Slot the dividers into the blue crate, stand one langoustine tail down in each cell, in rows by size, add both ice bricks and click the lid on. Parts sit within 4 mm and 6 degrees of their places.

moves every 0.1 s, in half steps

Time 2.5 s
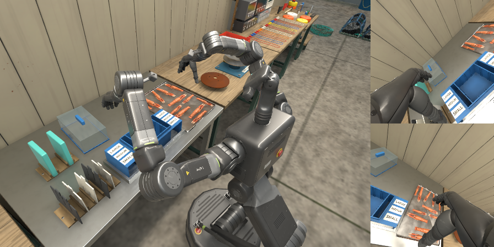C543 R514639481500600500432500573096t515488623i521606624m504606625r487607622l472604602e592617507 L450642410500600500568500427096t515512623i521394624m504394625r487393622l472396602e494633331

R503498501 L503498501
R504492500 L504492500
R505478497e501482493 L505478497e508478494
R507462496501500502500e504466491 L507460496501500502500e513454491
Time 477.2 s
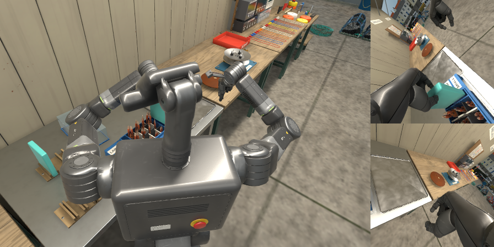C543 R556660471500600500503500600014t515527624i515567625m506544574r490540566l479539559e609647401 L486657456485598513441501420006t515467624i515436625m507455563r490457556l478458551e416645399

L497500495
L497500495503500501500
L498500496
L498502496
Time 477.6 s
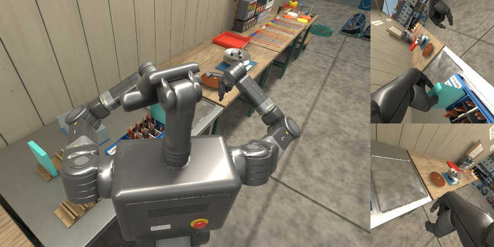C543 R556660471500600500503500600014t515527624i515567625m506544574r490540566l479539559e609647401 L486658456484598514441502420006t515467624i515436625m507455563r490457556l478458551e416645398

L498506496
L500508496
L501508497
L499508498
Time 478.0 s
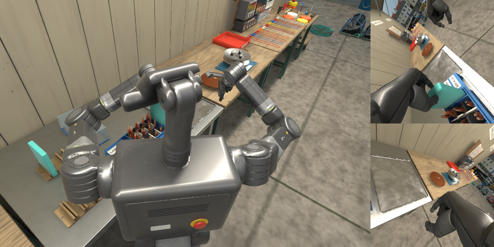C543 R556660471500600500503500600014t515527624i515567625m506544574r490540566l479539559e609647401 L486660456484598514441502420006t515467624i515436625m507455563r490457556l478458551e416647398

L498508496
L498508496t502472488i506531486
L498508496
L496506497
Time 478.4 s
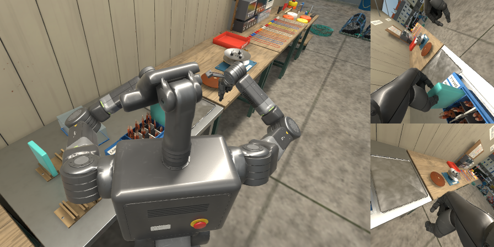C543 R556660471500600500503500600014t515527624i515567625m506544574r490540566l479539559e609647401 L486663456484598514440502420006t515467624i515436625m507455563r490457556l478458551e415648397

L496506497
L498508496
hold
hold
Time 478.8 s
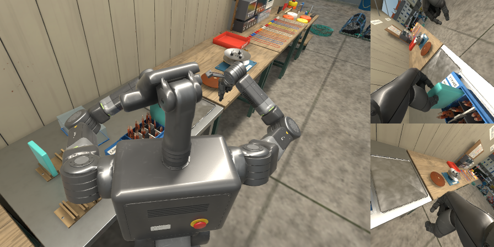C543 R556660471500600500503500600014t515527624i515567625m506544574r490540566l479539559e609647401 L486665456484598514441502420006t515467624i515436625m507455563r490457556l478458551e415650397

hold
hold
hold
L499496498
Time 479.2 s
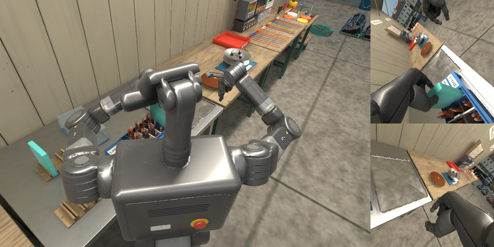C543 R556660471500600500503500600014t515527624i515567625m506544574r490540566l479539559e609647401 L486665456484598514441502420006t515467624i515436625m507455563r490457556l478458551e415650397

hold
hold
hold
L498514496
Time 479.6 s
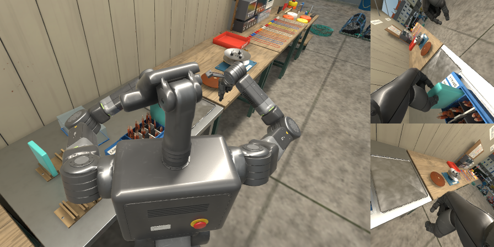C543 R556660471500600500503500600014t515527624i515567625m506544574r490540566l479539559e609647401 L486665456484598514441502420006t515467624i515436625m507455563r490457556l478458551e415650397

L498534496
L498550496e492522488
L499552498
L499556498
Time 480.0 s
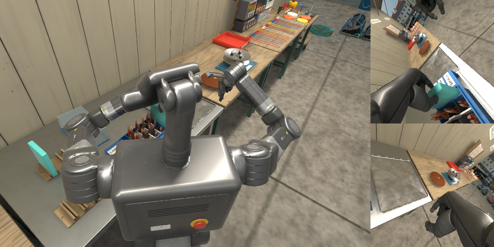C543 R556660471500600500503500600014t515527624i515567625m506544574r490540566l479539559e609647401 L486674456484598514441502420006t515467624i515436625m507455563r490457556l478458551e414654395

L498556496
L498548496
L498540496
L499530498
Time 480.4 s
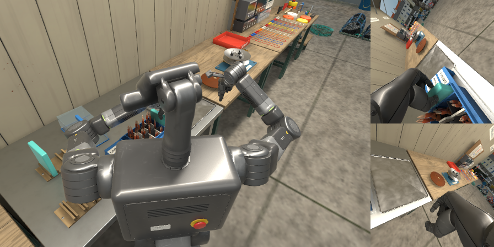C543 R556660471500600500503500600014t515527624i515567625m506544574r490540566l479539559e609647401 L486685456484598514441502420006t515467624i515436625m507455563r490457556l478458551e414660392

L496520497
L498508496
hold
hold
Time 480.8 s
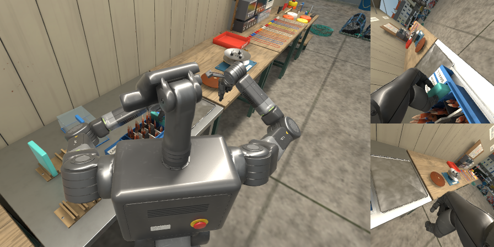C543 R556660471500600500503500600014t515527624i515567625m506544574r490540566l479539559e609647401 L486688456484598514441502420006t515467624i515436625m507455563r490457556l478458551e413661391

L499498498t501485495i503516494
Lt501500500i500501500
Lt500501500i500499500
Lt500501500i500499500
Lt500501500i500498500
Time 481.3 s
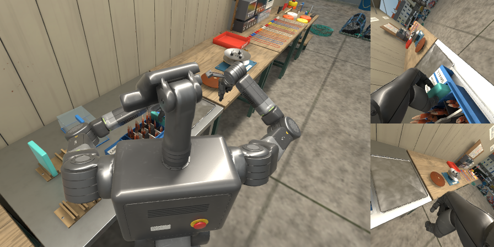C543 R556660471500600500503500600014t515527624i515567625m506544574r490540566l479539559e609647401 L486688456484598514441502420010t515469624i515433625m507455563r490457556l478458551e414661391

Lt500502500i500498500
Lt500508500i500494500m500501504r500502504l501502502
Lm500502507l501503503
Li500498500m500502507r500502507l500502505
Li500501500m500500506
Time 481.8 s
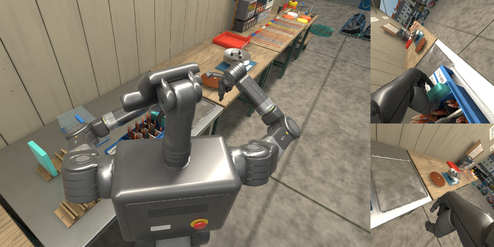C543 R556660471500600500503500600014t515527624i515567625m506544574r490540566l479539559e609647401 L486688456484598514441502420019t514477624i515428625m507457569r490459560l479461554e414661391

L498486496m500500505l500500503
L496462497r500500502
L484440490500502500500r500500502l501500502
L460432478r500500502
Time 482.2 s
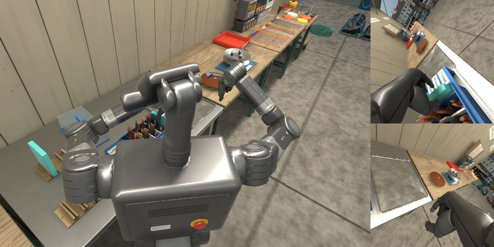C543 R556660471500600500503500600014t515527624i515567625m506544574r490540566l479539559e609647401 L486682455484598514440502420019t514477624i515430625m507457574r490459564l478461557e413658392

L431444466497500499500r500500502l500500502
L409468454496498497500
L398488449495500496500l500500501
L395496448495500496500e410492429
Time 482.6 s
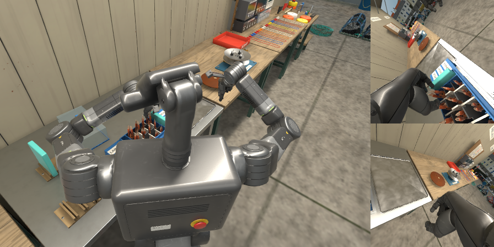C543 R556660471500600500503500600014t515527624i515567625m506544574r490540566l479539559e609647401 L469675447485598513440501420019t514477624i515430625m507457574r490459566l478461559e399656384

L392496447495500496500
L397496447495500496500
L397496447495500496500
L395494448495500496500
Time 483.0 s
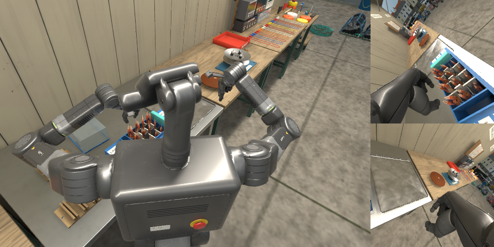C543 R556660471500600500503500600014t515527624i515567625m506544574r490540566l479539559e609647401 L448674437488599510440501420019t514477624i515430625m507457574r490459566l478461559e381653366

L398494449495500496500
L396494450495500496500
L398494449496500497500
L398494449496500497500
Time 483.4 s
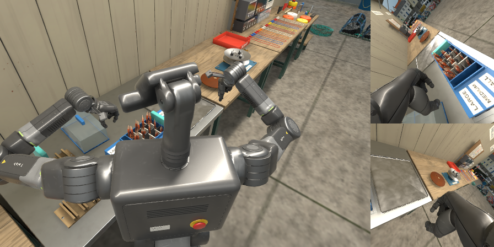C543 R556660471500600500503500600014t515527624i515567625m506544574r490540566l479539559e609647401 L427674427491599508440501420019t514477624i515430625m507457574r490459566l478461559e369646345

L398496449495500496500
L398496449495500496500
L398494449495500496500
L398494449495498496500
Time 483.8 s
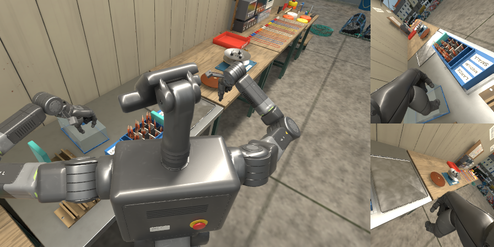C543 R556660471500600500503500600014t515527624i515567625m506544574r490540566l479539559e609647401 L406673416494600505440501420019t514477624i515430625m507457574r490459566l478461559e364631324

L398494449495498496500
L399496448495500496500
L398494449495500496500
L398494449495500496500e512460458
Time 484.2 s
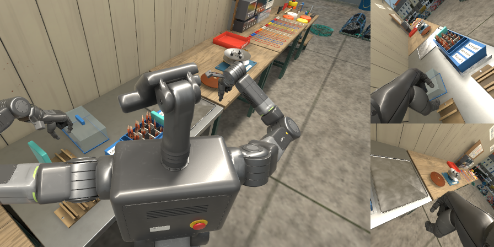C543 R556659471500600500503500600014t515527624i515567625m506544574r490540566l479539559e609647401 L384672406498600502441500419019t514477624i515430625m507457574r490459566l478461559e366615310

L400498450
L403504451496502497500
L422516461
L452532475
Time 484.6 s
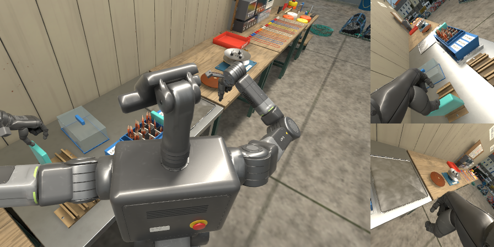C543 R556659471500600500503500600014t515527624i515567625m506544574r490540566l479539559e609647401 L365673396500600500441500420019t514477624i515430625m507457574r490459566l478461559e367612305

L480534488
L496518497
hold
hold
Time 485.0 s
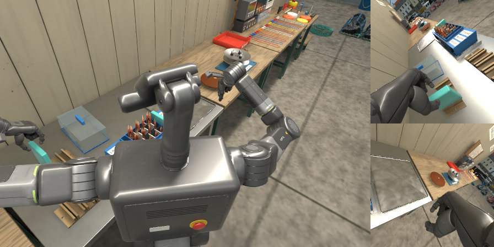C543 R555659471500600500503500600014t515527624i515567625m506544574r490540566l479539559e609647401 L362678395500600500440500420019t514477624i515430625m507457574r490459566l478461559e367612306

hold
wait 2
L505498502
L507498501
hold
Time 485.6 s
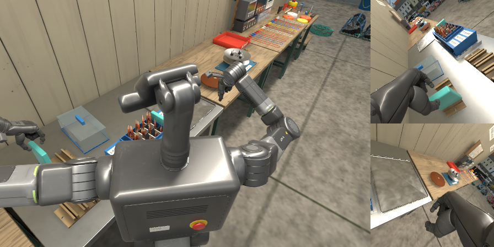C543 R555659471500600500503500600014t515527624i515567625m506544574r490540566l479539559e609647401 L363678395500600500440500420019t514477624i515430625m507457574r490459566l478461559e367612306

hold
L506518499500498500500
L508538498500496500500
L508546498
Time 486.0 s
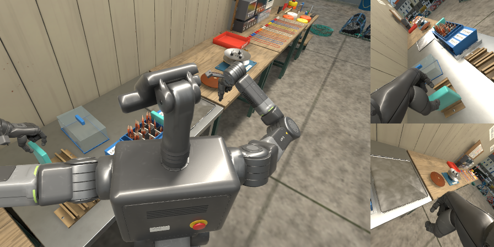C543 R556659471500600500503500600014t515527624i515567625m506544574r490540566l479539559e609647401 L363682395500600500441500419019t514477624i515430625m507457574r490459566l478461559e367613306

L504538500
L502524499
L502508499
hold
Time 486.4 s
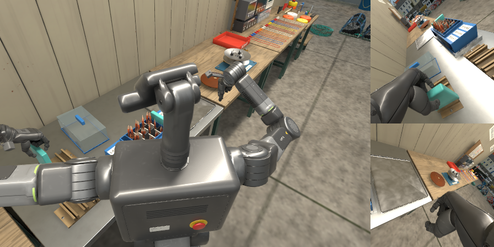C543 R555659471500600500503500600014t515527624i515567625m506544574r490540566l479539559e609647401 L364688395500600500442500419019t514477624i515430625m507457574r490459566l478461559e367614307

hold
Lt501496500i500505500
hold
Li500505500
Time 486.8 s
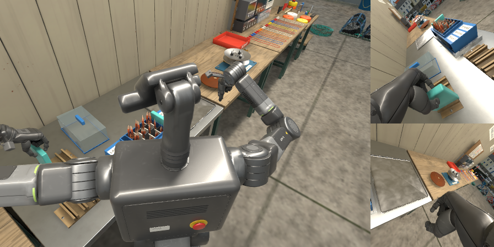C543 R555659471500600500503500600014t515527624i515567625m506544574r490540566l479539559e609647401 L364688395500600500442500419014t515474624i515434625m507457574r490459566l478461559e367614307

Lt500497500i500505500
Lt500497500i500505500
Lt500497500i500505500
Lt500496500i500501500
Lt501490497i502511496m499500499r500500499l500500499
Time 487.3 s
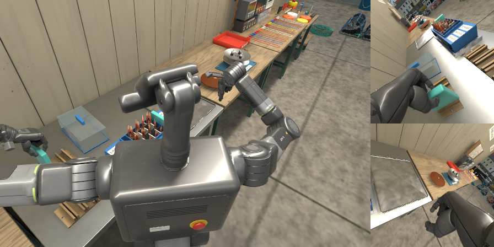C543 R556659471500600500503500600014t515527624i515567625m506544574r490540566l479539559e609647401 L364688395500600500442500419009t515471624i515437626m507457574r490459566l478461559e367614307

Lt502478493i504523491m500500497r500500497l501500497
Lt503470488i506532485
L502486499i506530486m500500497r500500497
L502464499504500503500t503469487i506530486m500500497r500500497l501499498
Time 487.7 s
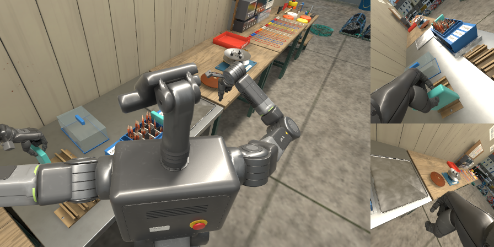C543 R555659471500600500503500600014t515527624i515567625m506544574r490540566l479539559e609647401 L364687395500600500442500419007t515470624i516440625m507456571r490459563l479461556e367614307

L512436501507500510500m500500497l501499498
L530412502512500514500m500500497r500500497l500500498
L558416508513500516500m500500497r500500497l500500498
L584440515513500516500
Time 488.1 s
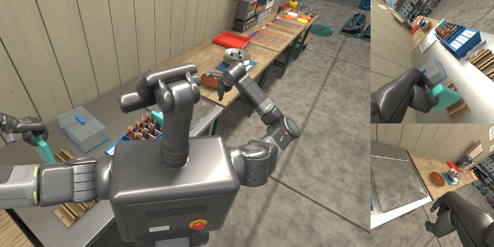C543 R556659471500600500503500600014t515527624i515567625m506544574r490540566l479539559e609647401 L371672396490599507442500419007t515470624i515439625m507456567r490460559l479460554e370607301

L600464521509500513500i506531485m500500497r500499497l500499498
L607472524
L605474525
L605474525m500499498r499499499l500499499
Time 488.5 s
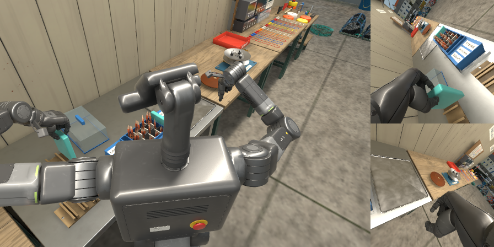C543 R556659471500600500503500600014t515527624i515567625m506544574r490540566l479539559e609647401 L392667401485598510442500419007t515470624i516439625m507456564r490459557l479459552e370603303

L607476524
L608476523
L601476522500502500500r500499499
L584478520502500499500
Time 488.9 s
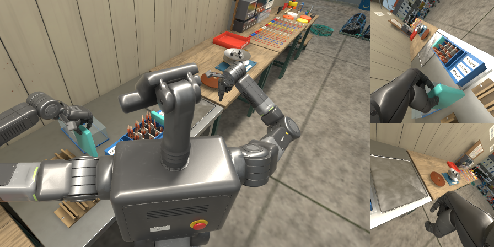C543 R556659471500600500503500600014t515527624i515567625m506544574r490540566l479539559e608647401 L413663406486598510441499419007t515470624i516439625m507455563r490458556l478459551e365616314

L572480517e494656595
L576478517e514638616
L591474521
L604472523
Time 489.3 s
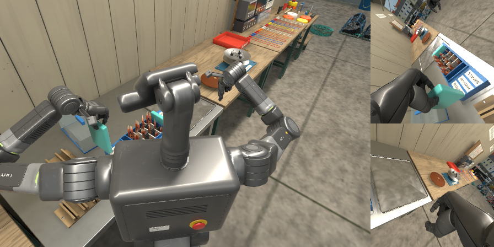C543 R555659471500600500503500600014t515527624i515567625m506544574r490540566l479539559e608647401 L429659410486598511442501419007t515470624i516439625m507455563r490457556l478459551e367644336

L610474522
L608476522
L603478522
L590484517
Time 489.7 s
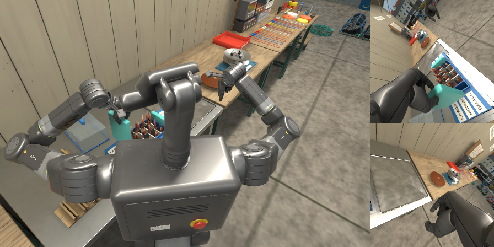C543 R556660471500600500503500600014t515527624i515567625m506544574r490540566l479539559e609647401 L450655415486598510442500419007t515470624i516439625m507455563r490457556l478459551e380651366

L566496511
L540502504
L516500501
hold
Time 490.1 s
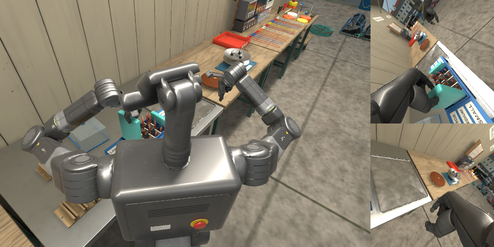C543 R556660471500600500503500600014t515527624i515567625m506544574r490540566l479539559e609647401 L458655417486598510442500419007t515470624i516439625m507455563r490457556l478459551e387651376

hold
hold
hold
hold
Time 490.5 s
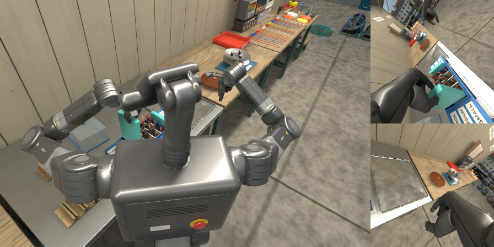C543 R556660471500600500503500600014t515527624i515567625m506544574r490540566l479539559e609647401 L458655417486598510442500419007t515470624i516439625m507455563r490457556l478459551e387651376

L498498496
L497498495
hold
hold
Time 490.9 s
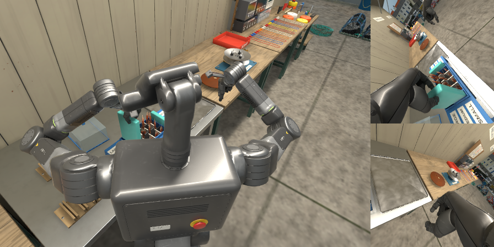C543 R556660471500600500503500600014t515527624i515567625m506544574r490540566l479539559e609647401 L457656416486598510442500419007t515470624i516439625m507455563r490457556l478459551e387651375

hold
L501500497502500504500
L501504497505500506500
L501506497506500508500
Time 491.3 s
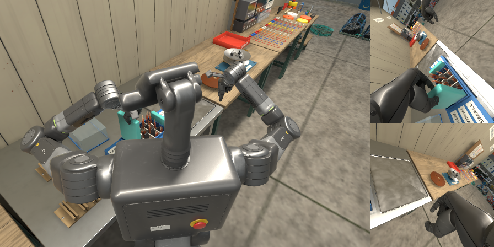C543 R556660471500600500503500600014t515527624i515567625m506544574r490540566l479539559e609647401 L457657416484598512441501419007t515470624i516439625m507455563r490457556l478459551e387652375

L501504497505498506500
L501500497
L501498497t504470487
hold
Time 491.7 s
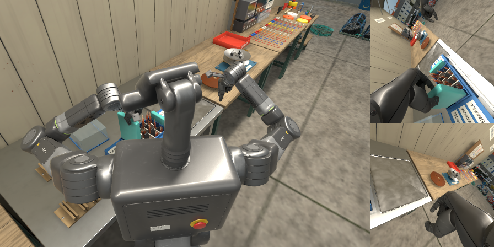C543 R556660471500600500503500600014t515527624i515567625m506544574r490540566l479539559e609647401 L457658416482597514442501418007t516470624i516439625m507455563r490457556l478459551e387652376

hold
hold
hold
L501498497503500501500
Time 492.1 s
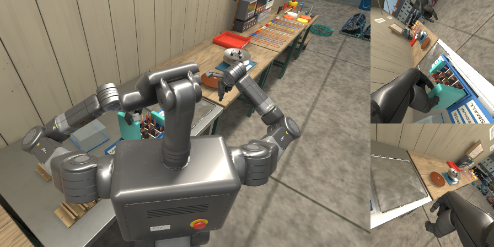C543 R556660471500600500503500600014t515527624i515567625m506544574r490540566l479539559e609647401 L457658416482597514442501418007t516469624i516439625m507455563r490457556l478459551e387652375

L501502497
L501506497501500502500
L499508498
L499508498
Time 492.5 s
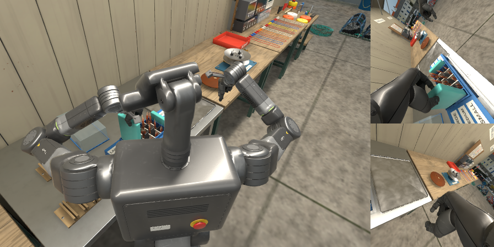C543 R556660471500600500503500600014t515527624i515567625m506544574r490540566l479539559e609647401 L458660417481597514442501418007t516469624i516439625m507455563r490457556l478459551e387653375

L499508498
L498508496
L498508496
L501508497
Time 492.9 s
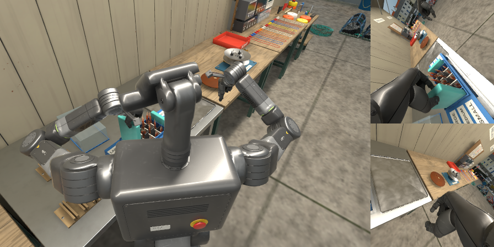C543 R556660471500600500503500600014t515527624i515567625m506544574r490540566l479539559e609647401 L457662416481597514442501418007t516469624i516439625m507455563r490457556l478459551e387654373

L501508497
L501508497
L499508498
L499506498
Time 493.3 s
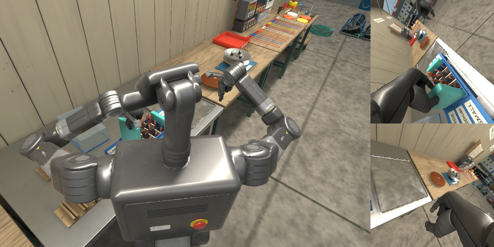C543 R556660471500600500503500600014t515527624i515567625m506544574r490540566l479539559e609647401 L458664417481597514442501418007t516469624i516439625m507455563r490457556l478459551e386655372

L498502496
hold
hold
L501514497
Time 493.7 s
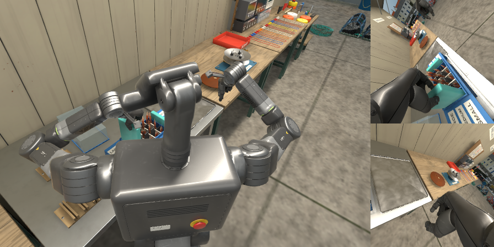C543 R556660471500600500503500600014t515527624i515567625m506544574r490540566l479539559e609647401 L457665416481597515442501418007t516469624i516439625m507455563r490457556l478459551e386656372

L501534497
L499550498
L499554498
L499556498
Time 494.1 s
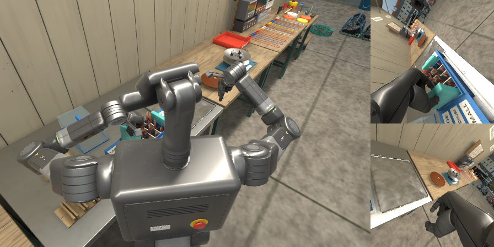C543 R556660471500600500503500600014t515527624i515567625m506544574r490540566l479539559e609647401 L458676417481597514442501418007t516469624i516439625m507455563r490457556l478459551e385661367

L501556497502500499500
L499550498
L499540498
L499528498
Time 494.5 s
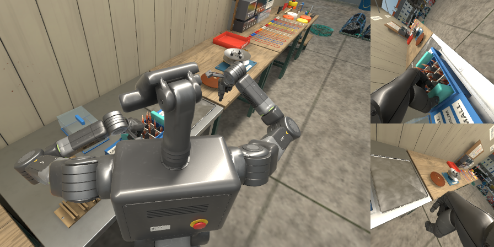C543 R556660471500600500503500600014t515527624i515567625m506544574r490540566l479539559e609647401 L458686417482597515442501418007t516469624i516439625m507455563r490457556l478459551e384665361

L501520497
L501510497
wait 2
L501500497t501484495i502516494
Lt500501500i500501500
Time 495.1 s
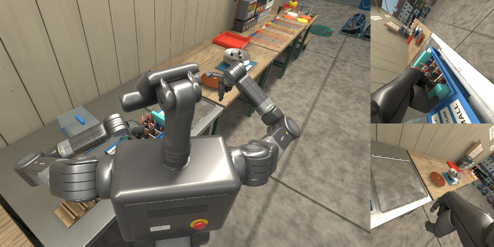C543 R556660471500600500503500600014t515527624i515567625m506544574r490540566l479539559e609647401 L458688417482597515442502418008t516470624i515439625m507455563r490457556l478459551e384667359

Li500499500
Lt500501500i500498500
Lt500501500i500498500
Lt501502500i500498500
Lt500507500i500493500m500502503r500501502l500501502
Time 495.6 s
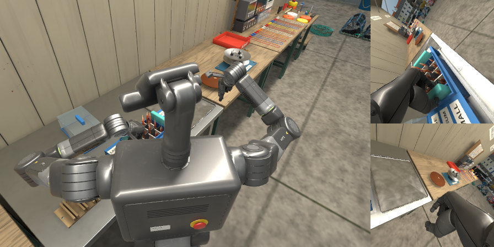C543 R556660471500600500503500600014t515527624i515567625m506544574r490540566l479539559e609647401 L458689417481597515442501418012t516473624i516436626m507455563r490457556l478459551e384667359

Lt500506500m500503505r500502506l500502505
Lt499503500m500501509
Lr500501503
L497486499m499499505r500500502l501500502
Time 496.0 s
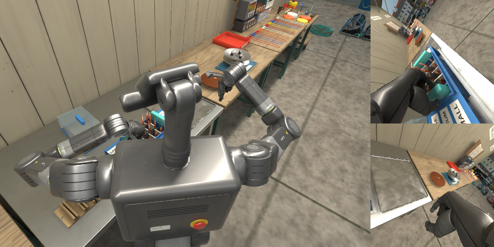C543 R556660471500600500503500600014t515527624i515567625m506544574r490540566l479539559e609647401 L458689417481597515442502418019t515478624i515429626m507457571r490459562l478461556e384667359

L498464501t500499500m499499503r500500502
L500446518l501500502
L500442549497500499500r500500502l500500502
L501450580496500497500r500500502
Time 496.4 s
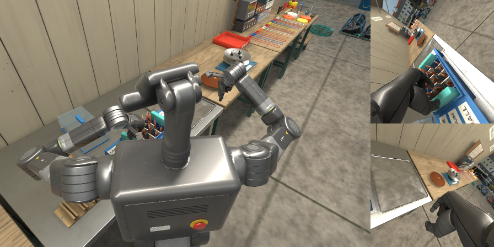C543 R556660471500600500503500600014t515527624i515567625m506544574r490540566l479539559e609647401 L458680421482597515442501418019t515477624i516429626m506457574r490459564l479461558e386663365

L501464598495500496500r500500502l500500502
L500474606495500494500
L499478608495500494500
L500480606497500495500
